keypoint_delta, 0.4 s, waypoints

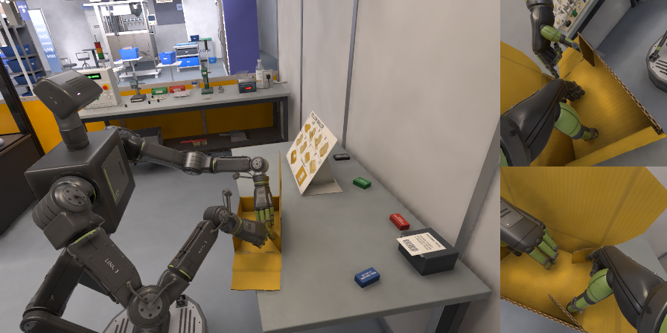R -30 701 769, 3 91 42, 100 0 -9, 70, tips 15 -12 123, 15 103 124, 6 44 74, -10 40 66, -21 39 59. L -6 733 909, 10 99 -1, 8 0 100, 78, tips 15 -1 125, 21 -95 125, 4 -94 125, -12 -95 122, -27 -92 108. Base. Camera 1530, -4 47 88, 100 8 0

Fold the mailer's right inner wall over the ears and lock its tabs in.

R501501507485499502515500500t502490496i502511495m500500500r500500500l500500500 L499517500499498512499504503t500500500i500502501m500500500r500500500l499497499 B500500500
